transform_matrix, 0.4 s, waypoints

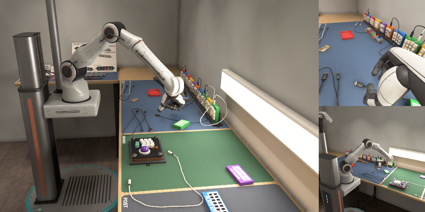R 571 -91 49, -39 34 -86, 66 75 0, 13, tips 24 42 155, 24 92 156, 9 61 105, -14 57 94, -30 55 84. Base. Camera 350 -1652 659, 12 93 -35, 99 -12 1
matrix: -0.646 0.659 -0.385 0.571 0.563 0.752 0.343 -0.091 0.516 0.005 -0.857 0.049; gripper: 0.013; thumb: 0.024 0.042 0.155; index: 0.024 0.092 0.156; middle: 0.009 0.061 0.105; ring: -0.014 0.057 0.094; little: -0.030 0.055 0.084
base: 0.000 0.000 0.000

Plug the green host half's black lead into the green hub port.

matrix: -0.650 0.652 -0.391 0.539 0.561 0.758 0.331 -0.069 0.512 -0.004 -0.859 0.008; ring: -0.014 0.057 0.093
